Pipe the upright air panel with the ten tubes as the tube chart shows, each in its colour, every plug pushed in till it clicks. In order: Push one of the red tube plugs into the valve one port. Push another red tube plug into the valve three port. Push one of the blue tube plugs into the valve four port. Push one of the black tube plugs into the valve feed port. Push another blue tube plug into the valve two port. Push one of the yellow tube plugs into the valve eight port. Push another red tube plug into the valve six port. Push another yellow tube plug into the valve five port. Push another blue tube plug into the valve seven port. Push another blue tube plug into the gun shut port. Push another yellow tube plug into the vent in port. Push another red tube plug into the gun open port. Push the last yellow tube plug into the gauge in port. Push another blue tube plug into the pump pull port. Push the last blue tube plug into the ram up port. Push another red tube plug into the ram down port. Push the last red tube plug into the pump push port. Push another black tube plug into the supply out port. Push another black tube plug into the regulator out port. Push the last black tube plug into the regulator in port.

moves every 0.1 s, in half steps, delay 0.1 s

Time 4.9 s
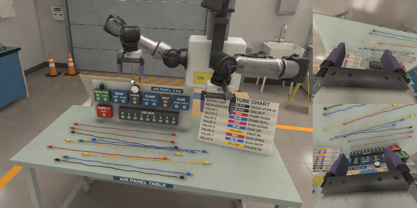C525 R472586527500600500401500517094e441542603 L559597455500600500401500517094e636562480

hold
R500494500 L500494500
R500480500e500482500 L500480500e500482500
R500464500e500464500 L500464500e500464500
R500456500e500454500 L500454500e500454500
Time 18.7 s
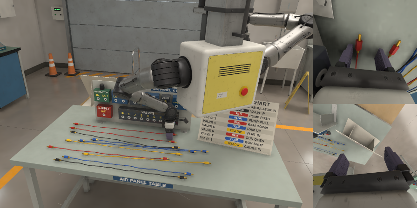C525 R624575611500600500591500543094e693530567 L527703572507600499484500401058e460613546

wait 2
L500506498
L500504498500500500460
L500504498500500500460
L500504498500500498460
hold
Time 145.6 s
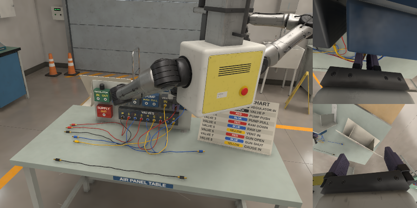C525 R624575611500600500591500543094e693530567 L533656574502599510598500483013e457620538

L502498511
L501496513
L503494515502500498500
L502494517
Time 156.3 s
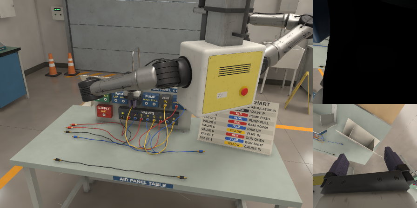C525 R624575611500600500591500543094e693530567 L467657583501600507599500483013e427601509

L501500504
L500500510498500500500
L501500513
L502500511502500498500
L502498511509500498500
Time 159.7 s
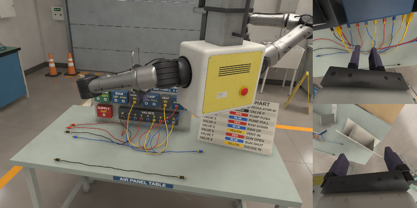C525 R624575611500600500591500543094e693530567 L486642575508599514586500449026e426597510

L600498457498530500500
L596512454498530500500
L594520454498530500500
L593524451498530502500
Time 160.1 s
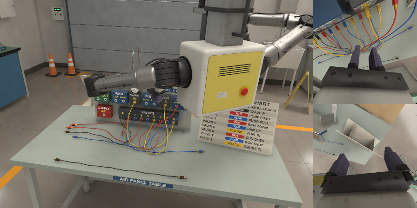C525 R624575611500600500591500543094e693530567 L507641566510599511573500431026e432600520

L591528451498530502500
L589532450498530500500
L589536450500528500500
L587540452500528502500
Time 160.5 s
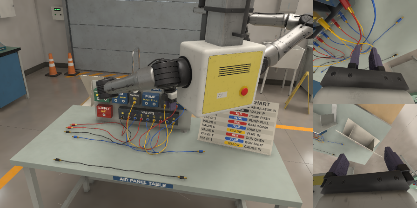C525 R624575611500600500591500543094e693530567 L527647555511599507555500417026e443609531

L587542452498528500500
L582546453498528500500
L580554454500528502500
L575562457500528502500e575540523
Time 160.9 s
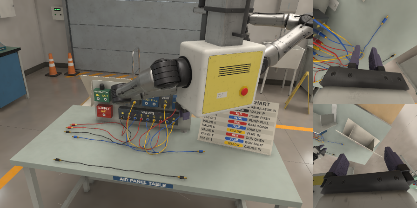C525 R624575611500600500591500543094e693530567 L545656545511599504536500407026e459620539

L570568462500528500500
L556574470500526500500
L545578473500524500500
L531572480500520500500
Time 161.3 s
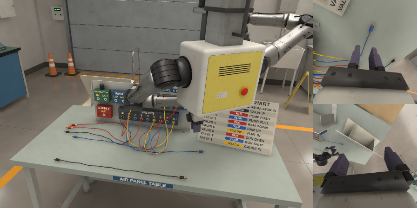C525 R624575611500600500591500543094e693530567 L560671537511599502517500401026e474629542

L521562488500516500500
L512546494500512500500
L507532497500508500500
L502516498
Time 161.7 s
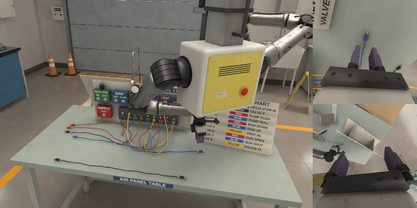C525 R624575611500600500591500543094e693530567 L566685533510599500504500400026e479634541

L500506498
hold
hold
L498512500
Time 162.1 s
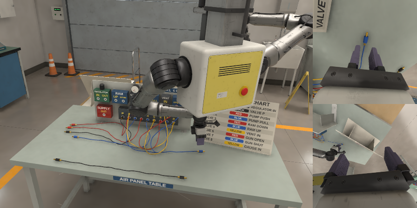C525 R624575611500600500591500543094e693530567 L566687533511599500502500400026e480634540

L494526499
L495540497500502500500
L494550499
L498548500
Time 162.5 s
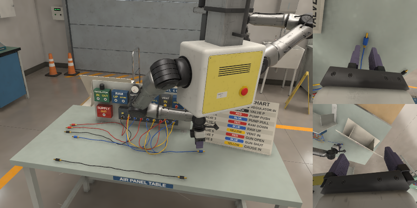C525 R624575611500600500591500543094e693530567 L565694533511599500501500400026e479636538

L498540498
L500528500
L500520500
L500512500
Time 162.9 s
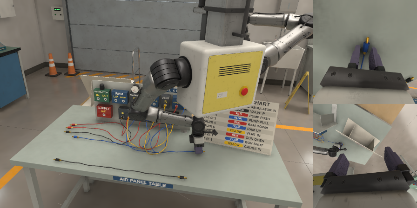C525 R624575611500600500591500543094e693530567 L565702533511599500501500400026e480639535

L500506500
L500504500500500500474
hold
hold
hold
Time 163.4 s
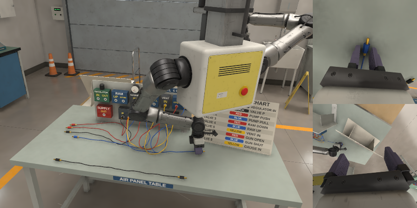C525 R624575611500600500591500543094e693530567 L565702533510599500501500400021e480639535

hold
L499504496500500500500
hold
hold
L498484498500494500500e499494506
